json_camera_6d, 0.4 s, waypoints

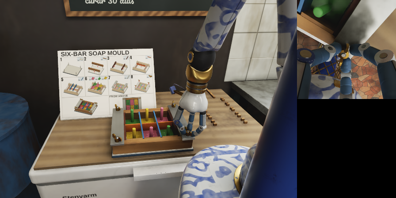R 135 104 657, -5 89 46, 98 -5 19, 16, tips 0 -17 147, 11 7 146, -15 7 146. Base. Camera 1336, 1 -89 -46
{"arm": {"position": [0.135, 0.104, 0.657], "rotation": [-0.191, -0.462, 0.866, 0.980, -0.047, 0.191], "gripper": 0.016, "thumb": [0.000, -0.017, 0.147], "index": [0.011, 0.007, 0.146], "middle": [-0.015, 0.007, 0.146]}, "base": [0.000, 0.000, 0.000]}

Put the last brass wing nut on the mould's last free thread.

{"arm": {"position": [0.137, 0.104, 0.657], "rotation": [0.176, -0.465, 0.867, 0.983, 0.124, -0.133], "gripper": 0.031, "thumb": [0.000, -0.022, 0.147], "index": [0.018, 0.010, 0.146], "middle": [-0.026, 0.011, 0.146]}, "base": [0.000, 0.000, 0.000]}
